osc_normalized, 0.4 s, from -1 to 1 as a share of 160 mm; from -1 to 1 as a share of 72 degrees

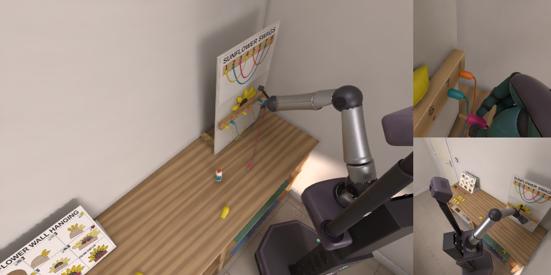R 679 164 1085, 41 25 -88, 53 -85 0, 4, tips 16 33 124, 16 60 125, 6 44 67, -10 42 61, -21 40 55. Base. Camera -260 686 2096, 61 -12 -79, -20 -98 -1

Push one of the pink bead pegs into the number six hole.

[0.012, 0.039, -0.021, 0.000, 0.000, 0.000, 0.99, 0.000, 0.000, 0.000, 0.000, 0.000, 0.000, 0.000, 0.000, 0.000, 0.000, 0.000, 0.000, 0.000, 0.000, 0.000, 0.000, 0.000, 0.000]
